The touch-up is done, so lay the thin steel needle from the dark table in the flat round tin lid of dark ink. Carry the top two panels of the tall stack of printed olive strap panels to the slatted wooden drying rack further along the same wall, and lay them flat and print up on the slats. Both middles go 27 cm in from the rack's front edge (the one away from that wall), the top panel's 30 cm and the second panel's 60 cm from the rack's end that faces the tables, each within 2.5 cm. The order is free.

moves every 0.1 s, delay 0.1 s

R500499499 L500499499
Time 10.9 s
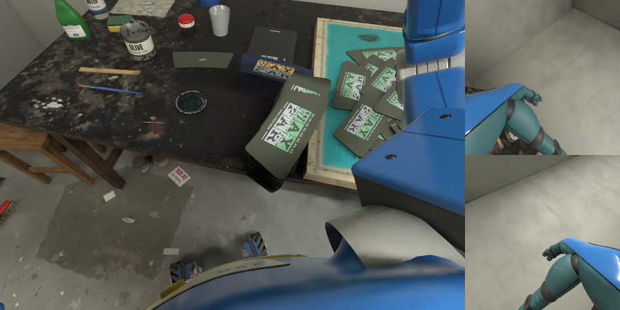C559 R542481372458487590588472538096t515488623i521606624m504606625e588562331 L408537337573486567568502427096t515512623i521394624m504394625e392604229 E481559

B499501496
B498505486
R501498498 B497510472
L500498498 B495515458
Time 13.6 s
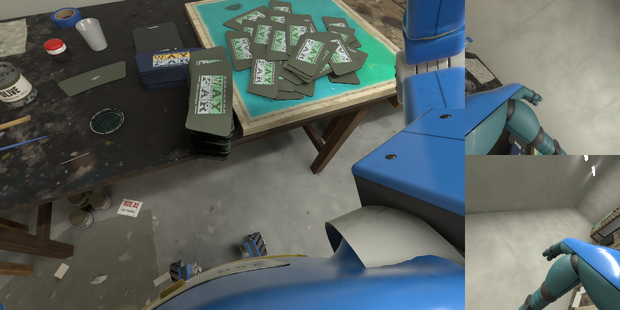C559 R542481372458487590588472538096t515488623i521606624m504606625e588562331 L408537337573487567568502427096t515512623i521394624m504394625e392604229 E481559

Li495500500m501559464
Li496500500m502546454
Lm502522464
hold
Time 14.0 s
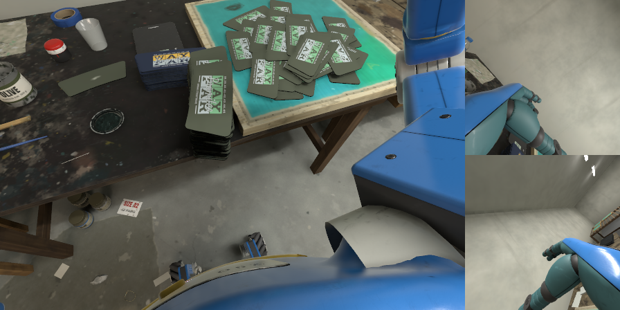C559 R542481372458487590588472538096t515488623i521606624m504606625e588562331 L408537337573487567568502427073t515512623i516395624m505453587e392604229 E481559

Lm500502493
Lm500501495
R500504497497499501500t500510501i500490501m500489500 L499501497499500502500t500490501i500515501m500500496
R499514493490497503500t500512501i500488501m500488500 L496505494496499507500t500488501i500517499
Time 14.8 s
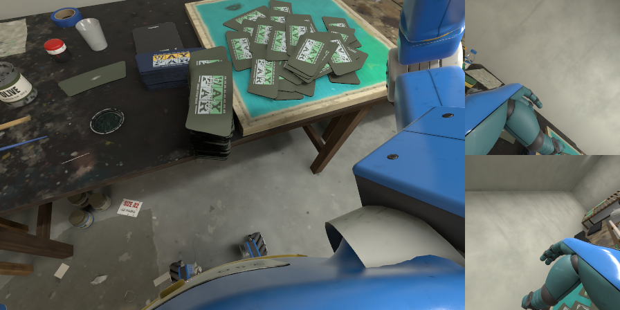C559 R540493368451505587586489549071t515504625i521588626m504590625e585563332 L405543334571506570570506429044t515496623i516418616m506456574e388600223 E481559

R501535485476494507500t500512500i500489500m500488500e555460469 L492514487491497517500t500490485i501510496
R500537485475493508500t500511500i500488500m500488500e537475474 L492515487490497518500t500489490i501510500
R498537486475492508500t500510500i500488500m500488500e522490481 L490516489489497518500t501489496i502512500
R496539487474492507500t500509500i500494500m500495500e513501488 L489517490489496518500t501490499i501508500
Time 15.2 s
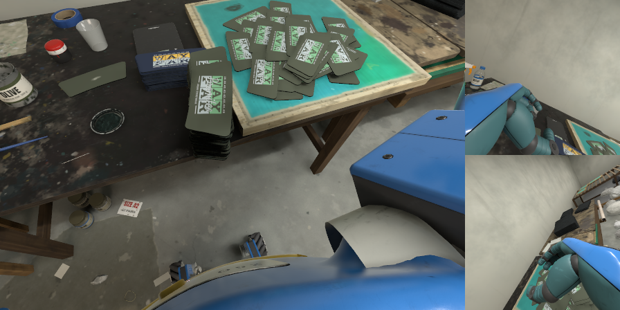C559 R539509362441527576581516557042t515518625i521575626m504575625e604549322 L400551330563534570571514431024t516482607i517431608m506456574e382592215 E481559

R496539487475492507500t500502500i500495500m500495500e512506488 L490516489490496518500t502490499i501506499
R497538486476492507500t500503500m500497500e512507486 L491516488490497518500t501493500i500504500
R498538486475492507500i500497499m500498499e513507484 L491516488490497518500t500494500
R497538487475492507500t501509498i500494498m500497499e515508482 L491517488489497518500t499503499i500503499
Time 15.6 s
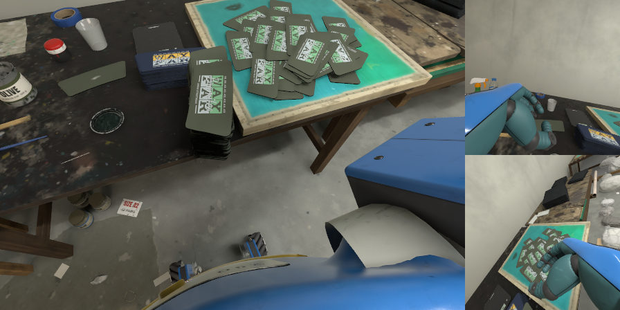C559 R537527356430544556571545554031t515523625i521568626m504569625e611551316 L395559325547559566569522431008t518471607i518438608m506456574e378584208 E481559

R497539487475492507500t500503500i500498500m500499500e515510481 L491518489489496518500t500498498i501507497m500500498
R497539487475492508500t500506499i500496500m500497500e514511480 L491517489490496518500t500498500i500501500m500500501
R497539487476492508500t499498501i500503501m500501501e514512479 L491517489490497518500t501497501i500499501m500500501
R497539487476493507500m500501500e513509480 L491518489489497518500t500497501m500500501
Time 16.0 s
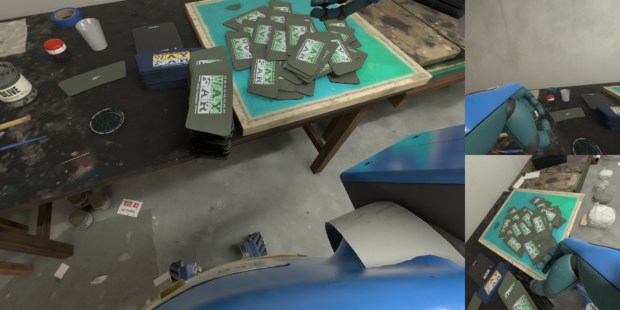C559 R535544350419551529559570540022t515529624i521564625m504567625e617555308 L390568320525578557566529431004t517469606i518442607m506457574e376577203 E481559

R497540487476493507500e512506480 L492518489489497518500
R497540488476492507500e509508483 L491518489490496518500
R497539488477492507500t500499500e503517490 L491517490490496517500
R497532489481494506500 L494514492492497513500
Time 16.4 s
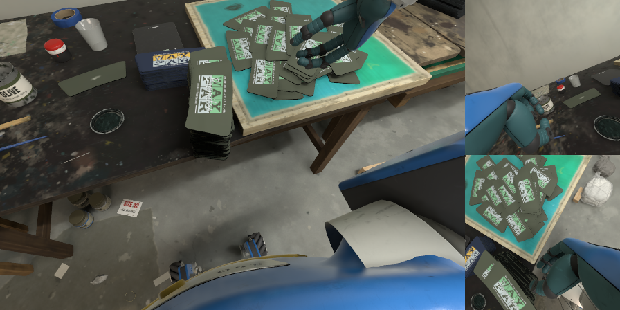C559 R533561344412548502547586518026t515526625i521568625m504568625e622559300 L385577315500589545561535429003t517466607i518440608m506456574e374570201 E481559

R498523492486496504500 L496510494494499509500
R499511495493498502500 L498504496497500505500
hold
R500499499500500500500
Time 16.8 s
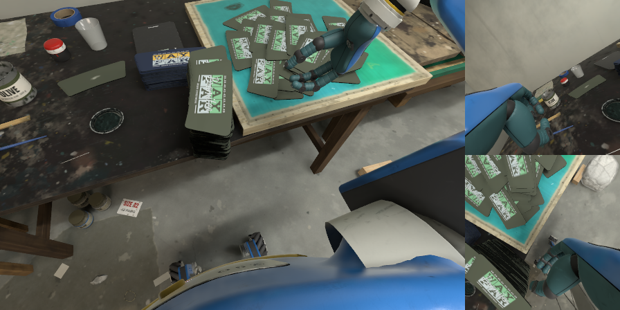C559 R532570340410542489542591505027t515526625i521568625m504568625e621565298 L383580313489592538558537428003t517466607i518440608m506456574e373566200 E481559

hold
L500499500
hold
R501498498
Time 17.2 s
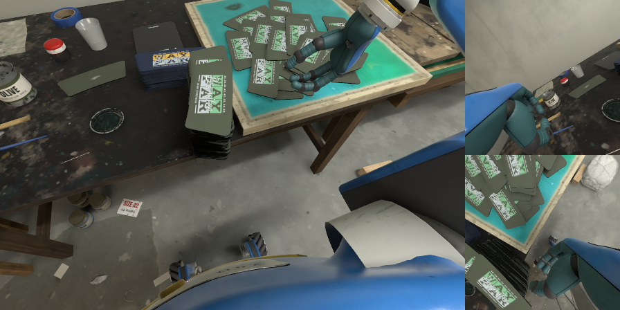C559 R532570341410542489542591505027t515526625i521568625m504568625e621565298 L383580313489592538558537428003t517466607i518440608m506456574e373566200 E481559

hold
hold
R500498499
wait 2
L505507504497500498500
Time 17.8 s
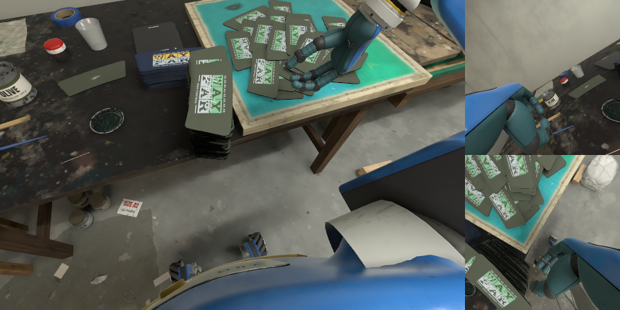C559 R533569340410542490542591505027t515526625i521568625m504568625e621565298 L383580313489592538558537428003t517466607i518440608m506456574e373566201 E481559

L510517510494501496500
L515528518491502494500
L517538522488502492500
L514544518488502492500
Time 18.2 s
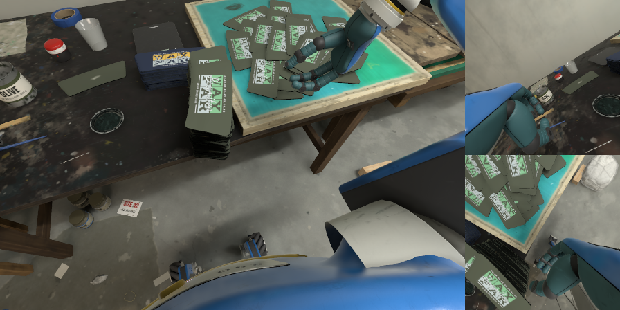C559 R533569340410542490542591505027t515526625i521568625m504568625e621565298 L387588317494595531559528424003t517466607i518440608m506456574e372568208 E481559

L508548512490502492500
L501548504492502494500
L496543499495501496500
L494533497497501497500
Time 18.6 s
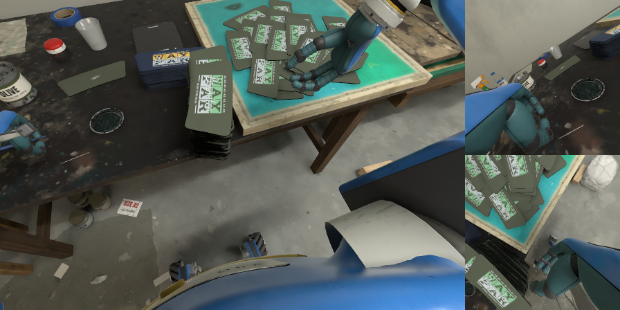C559 R533569340410542490542591505027t515526625i521568625m504568625e621565298 L391608322506599515559509420003t517466607i518440608m506456574e373577217 E481559

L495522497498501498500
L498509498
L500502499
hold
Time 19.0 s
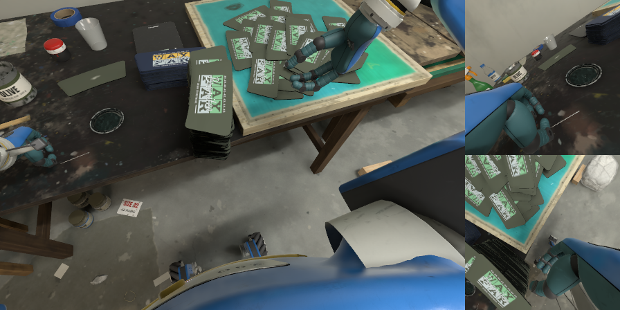C559 R533569340410542490542591505027t515526625i521568625m504568625e622565298 L389619321509599512558504419003t517466607i518440608m506456574e375580215 E481559

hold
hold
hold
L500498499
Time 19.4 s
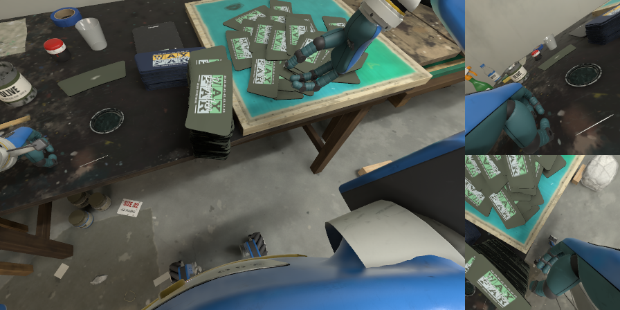C559 R533569340410542490542591505027t515526625i521568625m504568625e621565298 L389619322509599512558505419003t517466607i518440608m506456574e375580215 E481559

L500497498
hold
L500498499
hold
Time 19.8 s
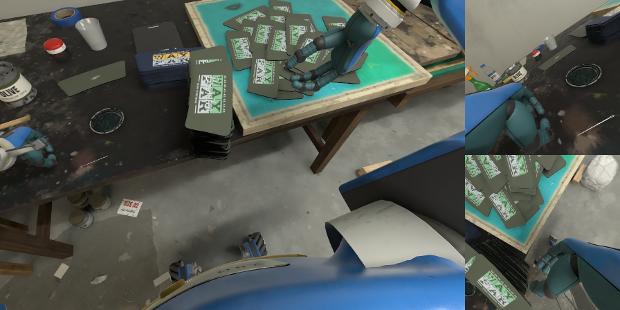C559 R533569340410542490542591505027t515526625i521568625m504568625e621565298 L389618321509599512558505419003t517466607i518440608m506456574e375580215 E481559

hold
L508499498
L517499496
L526499494
L530498493
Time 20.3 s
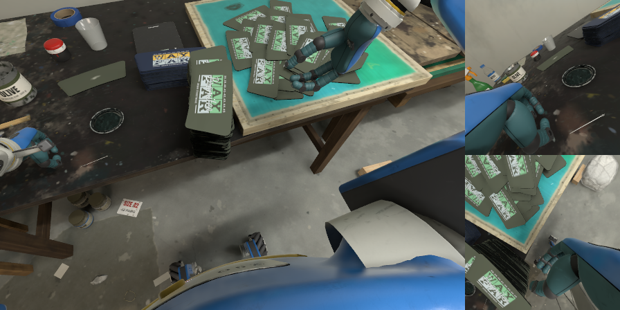C559 R533569340410542490542591505027t515526625i521568625m504568625e622565298 L394619321509599512558505419003t517466607i518440608m506456574e376581215 E481559

L525498494e503505506
L516499496e502502505
L508499498
hold
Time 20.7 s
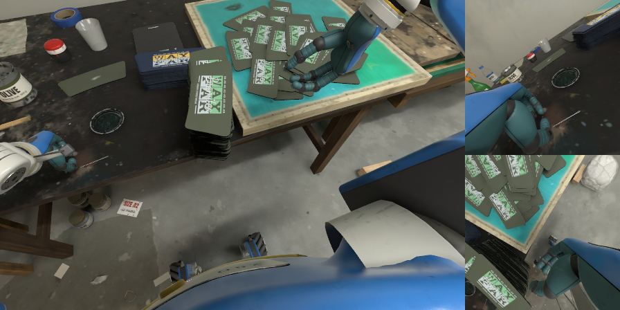C559 R533570340410542490542591505027t515526625i521568625m504568625e621565298 L403619319509599512558505419003t517466607i518440608m506456574e377584217 E481559

hold
hold
L505506503
L510513507
L512516509
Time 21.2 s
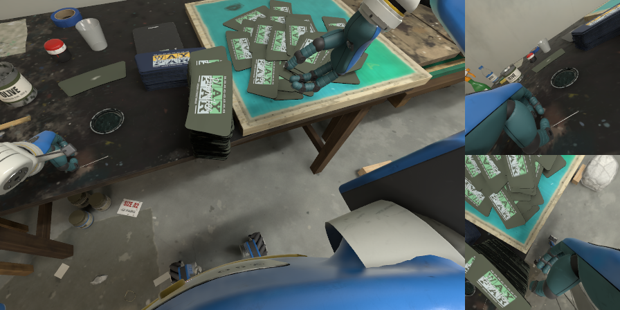C559 R533570340410542490542591505027t515526625i521568625m504568625e621565298 L404620319509599512558505419003t517466607i518440608m506456574e377585218 E481559

L512516509
L508513506
L504509502
L502507500
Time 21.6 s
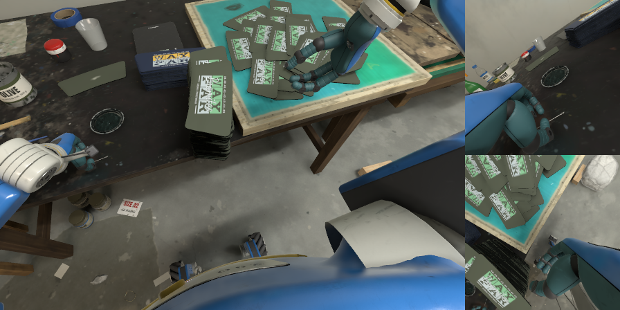C559 R533570340410542490542591505027t515526625i521568625m504568625e621565298 L409627323509599512558505419003t517466607i518440608m506456574e381591222 E481559

L501508499
L500507499
L499506499
L499507499
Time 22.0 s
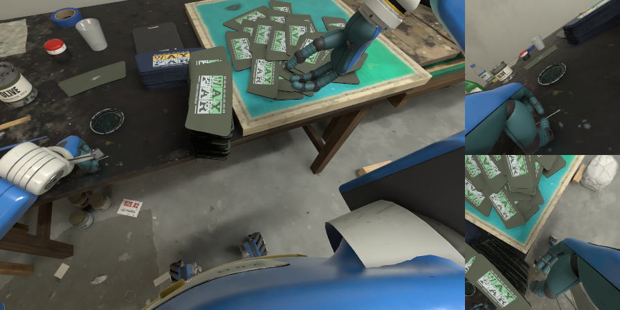C559 R533569340410542490542591505027t515526625i521568625m504568625e621565298 L409630324509599512558505419003t517466606i518440608m506456574e381592222 E481559

hold
Lt501501502
hold
Lt501502503
L499503500
L499501500i499499500
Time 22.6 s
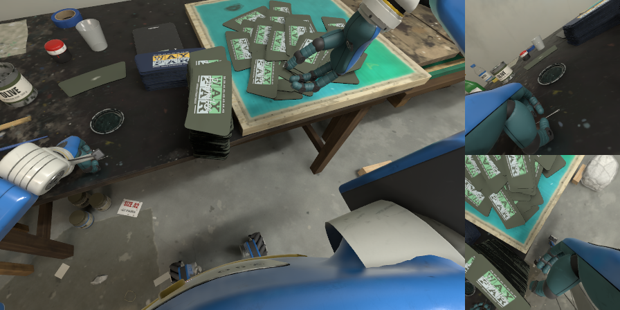C559 R532570341410542490542591505027t515526625i521568625m504568625e621565299 L409630324509599512558505419003t517466605i518440608m506456574e381593223 E481559

hold
Lt501502503
hold
hold
Lt501496501i501505500
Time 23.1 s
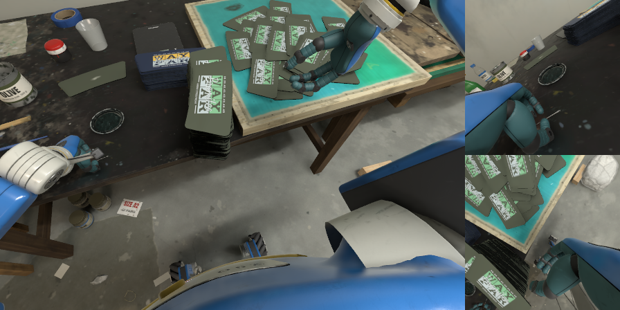C559 R532569340410542490542591505027t515526625i521568625m504568625e621565298 L409630324509599512558505419004t518467607i518439608m506456574e381592223 E481559

Lt500496500
Lt500496500i501505500
L499502499i501505500
Li500505500
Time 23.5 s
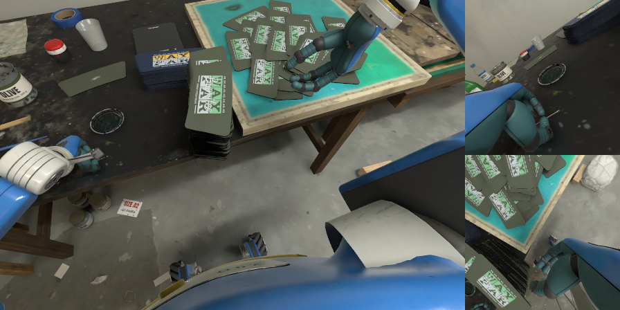C559 R532570340410542490542591505027t515526625i521568625m504568625e621565298 L409630324509599512558505419000t518463606i519444608m506457574e381592223 E481559

Li500505500
Lt500498501
Lt500497501
Lt500496500
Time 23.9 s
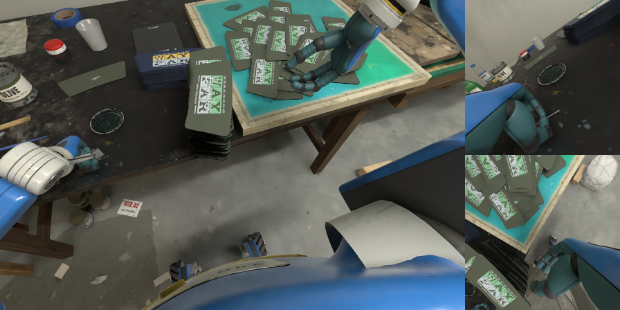C559 R532570340410542490542591505027t515526625i521568625m504568625e621565298 L409630324509599512558505419000t518462606i519448608m506457574e381592223 E481559

Lt500496500
Lt500500499i500502498
Lt500498498i501504497m500500498
Lt500497498i501505497m500500497
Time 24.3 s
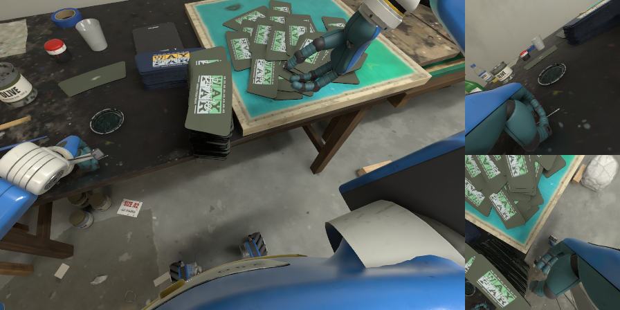C559 R532570340410542490542591505027t515526625i521568625m504568625e621565298 L409630324509599512558505419000t518461606i519448608m506457574e381592222 E481559

Lm500500497
Lm500500497
Lm500500497
Lm500500497
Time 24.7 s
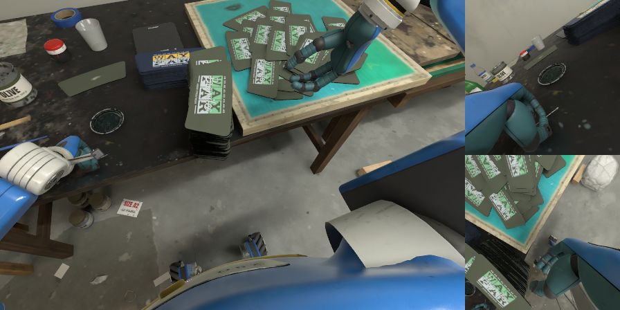C559 R532570340410542490542591505027t515526625i521568625m504568625e621565298 L409630324509599512558505419000t518461606i519449607m506456570e381592222 E481559

Lm500500497
L499497499
L499492499m500500497
L500487499
L500483500m500500497
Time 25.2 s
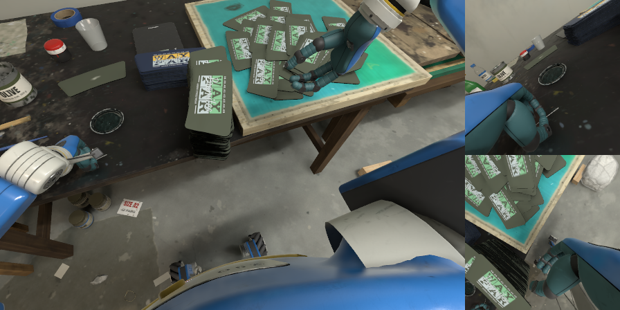C559 R533570340410542490542591505027t515526625i521568625m504568625e621565298 L409629323509599512558504419000t518461606i519450608m507456567e381592222 E481559

L500479504t500498499i500502499m500499498
L500477510t500499499m500499500
L500484523m500500502e501496528
L500494535m500500503e505500536
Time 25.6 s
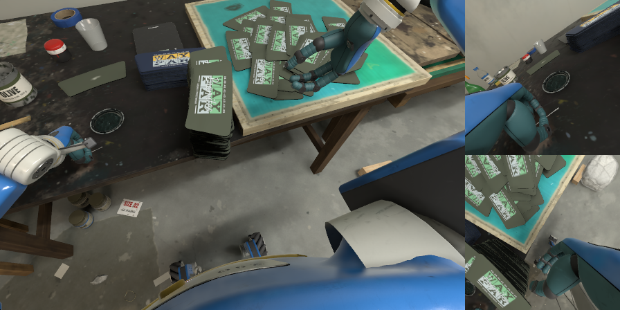C559 R533569340410542490542591505027t515526625i521568625m504568625e621565298 L409621326509599512558505419000t518461606i519449608m507456564e380590226 E481559

L500500541e509502539
L500500542
L500499541
L501499539t500498499
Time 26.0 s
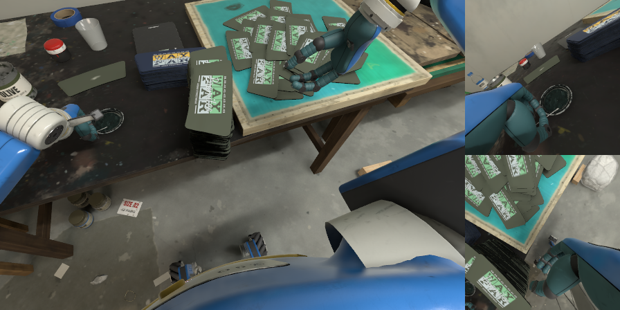C559 R533569340410542490542591505027t515526625i521568625m504568625e621565298 L409620342509599511558504419000t518461606i519450608m507456567e383590242 E481559

L501500533t500497499
L500500525i501503498m500500499
L499499513m500500498
Lt500499499i500501499m500500499
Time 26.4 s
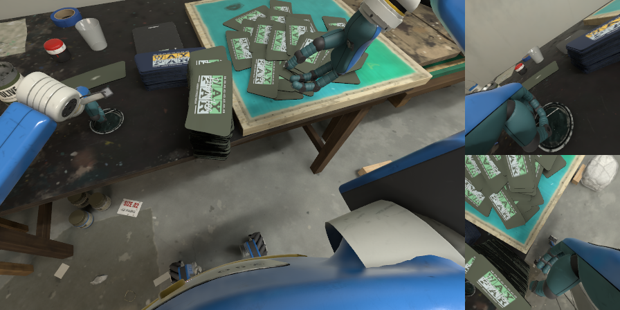C559 R533569340410542490542591505027t515526625i521568625m504568625e621565298 L409620357509599511558504419000t518461606i519450608m507456567e388590254 E481559

Lm500500501
hold
Lm500500502
hold
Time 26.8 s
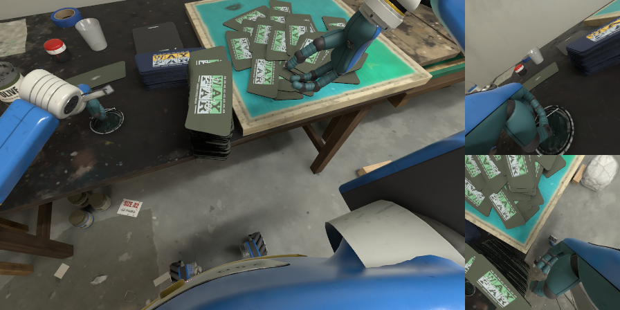C559 R533569340410542490542591505027t515526625i521568625m504568625e621565298 L409620358509599512558505419000t518461606i519449607m507456567e388590255 E481559

hold
L499499499
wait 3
L499507499
L499514499
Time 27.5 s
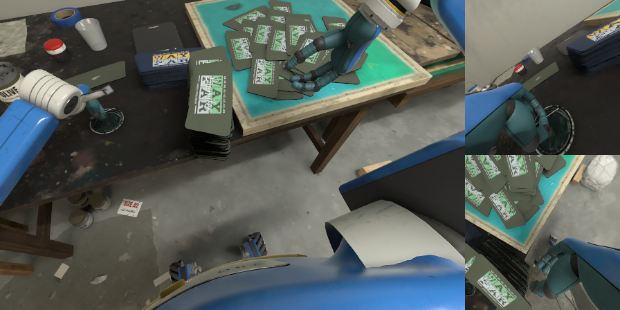C559 R533569340410542490542591505027t515526625i521568625m504568625e621565298 L409621358509599512558505419000t518461606i519449607m507456567e388590255 E481559

L499515499
L500510499
L500508498
L500507499
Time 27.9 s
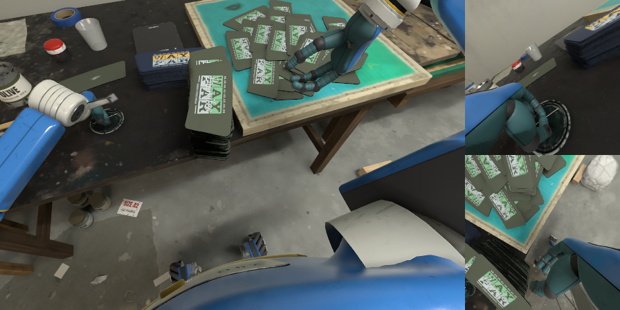C559 R533569340410542490542591505027t515526625i521568625m504568625e621565298 L409627358509599512558505419000t518461606i519449607m507456567e389592253 E481559

hold
hold
hold
Li500501500
Lt500499500i500501500
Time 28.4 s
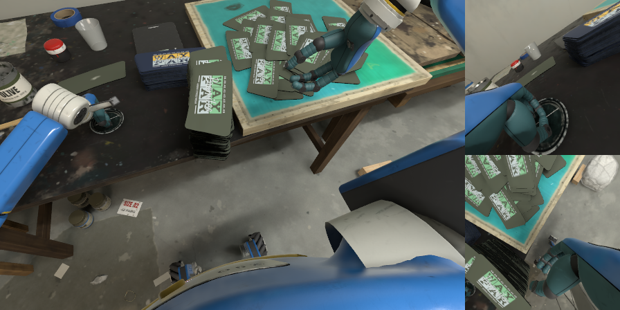C559 R533569340410542490542591505027t515526625i521568625m504568625e621565298 L408628358509599512558505419000t518461606i519449607m507456567e390593253 E481559

Lt500502500i500498500
Lt500505501i499495500
Lt500508502i499490500m500500502
Lt500504500
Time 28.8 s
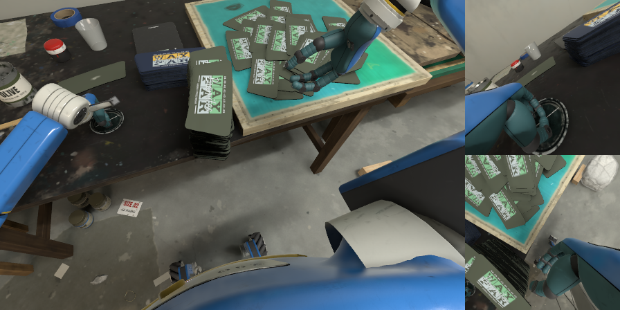C559 R533569340410542490542591505027t515526625i521568625m504568625e621565298 L408628358509599512558505419000t518464606i519447607m507456568e390593253 E481559

Lm500500502
Lm500500502
Lm499501505
hold
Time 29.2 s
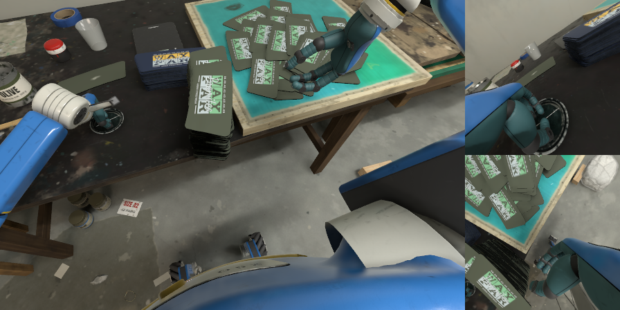C559 R533569340410542490542591505027t515526625i521568625m504568625e621565298 L408628358509599512558505419004t518466606i518439608m507456570e390593253 E481559

Lm500500502
Lm500500501
hold
L500494499m500500501
L500486498
L499475497e493489503
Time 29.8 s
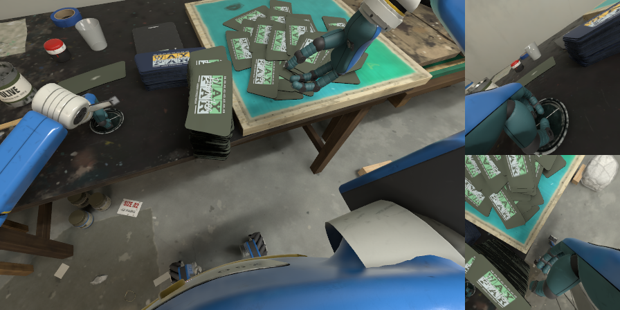C559 R533569340410542490542591505027t515526625i521568625m504568625e621565298 L409628358509599512558505419003t518466606i518439608m506457574e390593253 E481559

L498464494
L498461492
L499466493
L499478495
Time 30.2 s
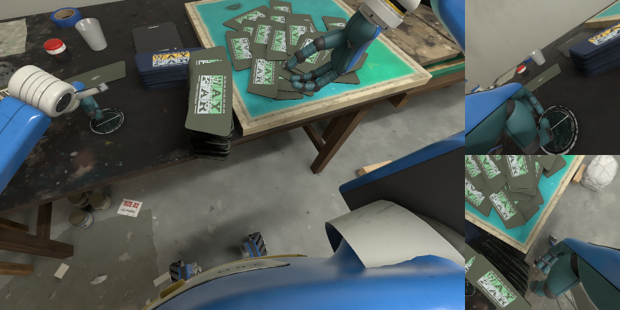C559 R533569340410542490542591505027t515526625i521568625m504568625e621565298 L408615356509599512558505419003t518466606i518439608m506457574e386587254 E481559

hold
hold
hold
Lt500501502i499499503m500500501
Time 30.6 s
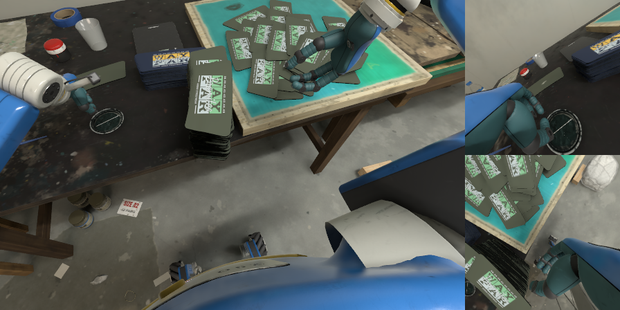C559 R533569340410542490542591505027t515526625i521568625m504568625e621565298 L408610355509599512558505419003t518466606i518439608m506457574e385586254 E481559

L500498499t501507509i498490511m499501510
Lt501520517i498474517m498487533
Lt499537516i502462513m497458547
Lt498537509i502468505m499444540
Lt499526501i504483500m499454519
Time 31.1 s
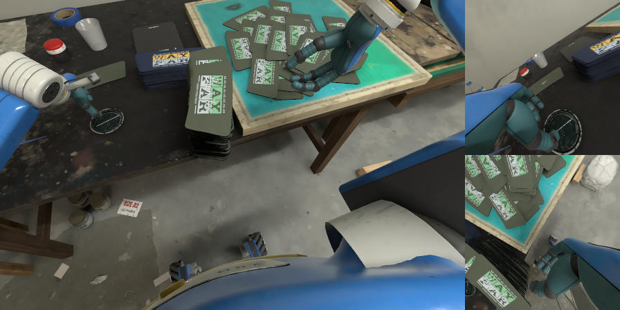C559 R533569340410542490542591505027t515526625i521568625m504568625e621565298 L408610355509599512558505419056t518493624i517407626m504436616e385586254 E481559

Lt498512498i503494499m501475503
Lt499505499i503496500m500486500
Lm500491500
hold
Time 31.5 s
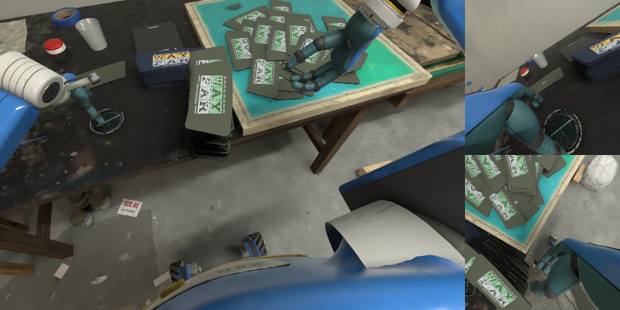C559 R533569340410542490542591505027t515526625i521568625m504568625e621565298 L408610355509599512558505419096t516512623i521395624m504397626e385586254 E481559

Lt500499500i500501500m500500499
L500490499499498499500t499488501i500512501m500512500
L499476499498495498500t499484501i500512501
L499461500498493497500t500485501m500512500
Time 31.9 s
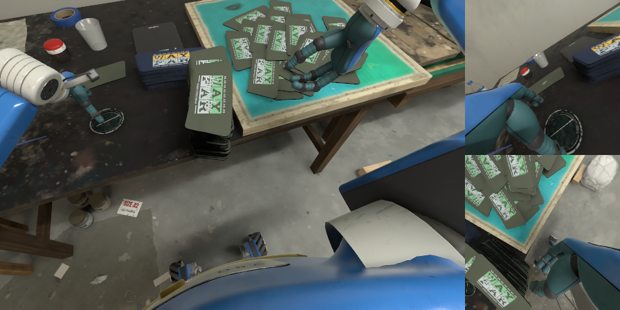C559 R533569340410542490542591505027t515526625i521568625m504568625e621565298 L408607355510599511560503420090t515506624i521402626m504400625e385585255 E481559

L500450500497491496500t500487500i500508499m500512500
L500444499496489495500t500487500i500509500m500512500
L500442499495489495500t500487500i500510500m500512500e503468528
L502443500495489495500t500488500i500511500m500512500e501459526
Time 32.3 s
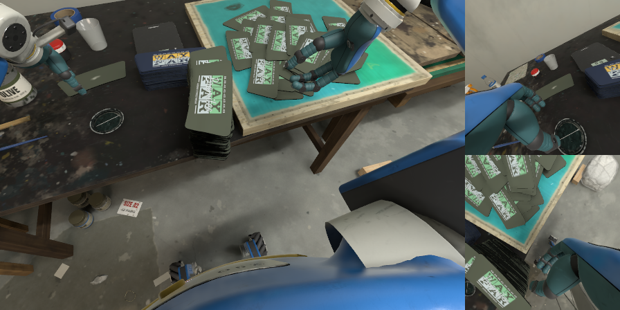C559 R533569340410542490542591505027t515526625i521568625m504568625e621565298 L408587355514599508570495429059t515489624i521414626m504415625e386577264 E481559

L505443501496488495500t500490500i500511500m500512500e499448524
L516451503495487494500t500491500i500512500m500512500e503447523
L531461506494485493500t500491500i500512500m500511500e513448528
L543475509494485493500t500498499i500503499m500502499e520456528
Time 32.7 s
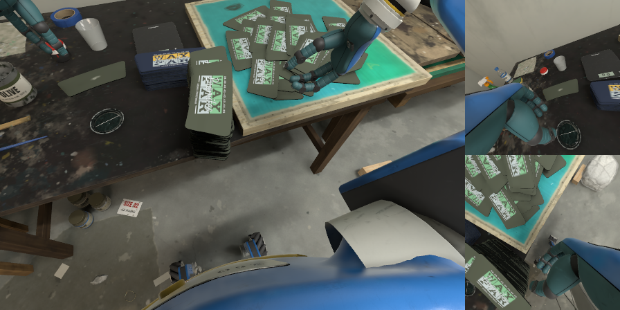C559 R533570340410542490542591505027t515526625i521568625m504568625e622565298 L413565356522597504581484444033t515477625i521428626m504429626e387557275 E481559

L550490511495486494500t500497500i500505500m500504500e525465528
Re500500501 L553500512496488495500i500503500m500501500e527472525
L553504512496488495500t500495499i500506499m500504500e530475523
L553503512496488494500t500499500i500502500m500501500e533473522
